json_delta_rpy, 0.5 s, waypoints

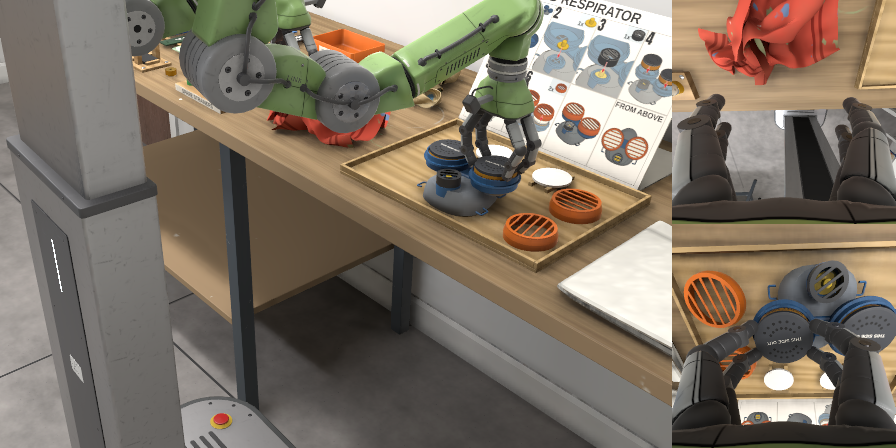R 480 -270 89, 0 0 -100, -7 100 0, 56, tips 19 -36 146, 18 36 146, -18 35 147, -18 -35 147. L 357 153 146, 0 0 -100, 0 -100 0, 126, tips 18 74 147, 18 -74 147, -18 -74 147, -18 74 147. Base. Camera -506 -1108 716, 53 68 -51, 79 -61 0

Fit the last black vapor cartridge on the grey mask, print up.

{"right": {"position": {"x": -0.4, "y": -0.5, "z": -1.2}, "rotation": {"roll": -0.1, "pitch": -0.1, "yaw": 0.0}, "grip": 0.50, "thumb": {"thumb_x": 0.0, "thumb_y": -4.7, "thumb_z": 0.2}, "index": {"index_x": 0.0, "index_y": 4.8, "index_z": 0.2}, "middle": {"middle_x": 0.0, "middle_y": 4.8, "middle_z": 0.3}, "ring": {"ring_x": 0.0, "ring_y": -4.9, "ring_z": 0.3}}, "left": {"position": {"x": 0.1, "y": -0.1, "z": -0.1}}, "base": {"forward": 0.1, "left": 0.0, "turn_left": 0.0}}
